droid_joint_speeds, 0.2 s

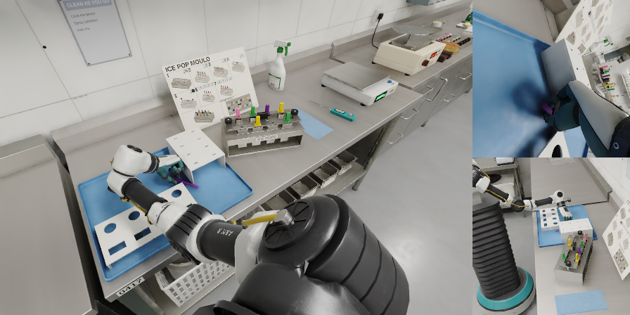R joints 38 7 50 -36 -91 64, 512 -414 919, -32 -10 -94, 26 -97 1, 3, tips 15 35 124, 15 61 126, 6 44 67, -10 40 59, -21 40 53. Torso joints 457. Base. Head -58 44. Camera 35 -73 1563, 38 -60 -70, -84 -54 0

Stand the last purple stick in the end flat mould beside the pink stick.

[0.00, 0.01, 0.15, 0.00, -0.12, -0.09, 1.00, 0.005, 0.000, -0.002, 0.000, 0.000, 0.000, 0.000, 0.001, -0.009, 0.000, 0.000, 0.000, -0.001, 0.004, -0.006, 0.000, 0.000, 0.000, 0.00, 0.00, 0.00]
